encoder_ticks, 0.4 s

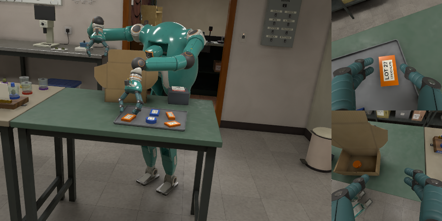R joints 54 73 -21 123 -95 72 -78, 477 -192 1061, 46 46 -76, 71 -71 0, 78, tips 0 -48 145, 12 47 147, -12 47 147. L joints 75 38 -50 54 -134 70 -52, 717 276 871, 46 16 -87, 15 -98 -10, 58, tips 0 38 145, 12 -37 146, -12 -37 147. Torso joints 470. Base. Camera 1744 1161 1334, -79 -52 -32, -57 82 7
2660,2883,1813,3449,963,2867,1165,78,0,-48,145,12,47,147,-12,47,147,2900,2481,1480,2667,523,2848,1453,58,0,38,145,12,-37,146,-12,-37,147,470,0,0,2048

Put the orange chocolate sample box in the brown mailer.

2662,2882,1811,3447,962,2867,1164,78,0,-48,145,12,47,147,-12,47,147,2879,2463,1468,2638,512,2804,1455,58,0,38,145,12,-37,146,-12,-37,147,470,0,0,2048
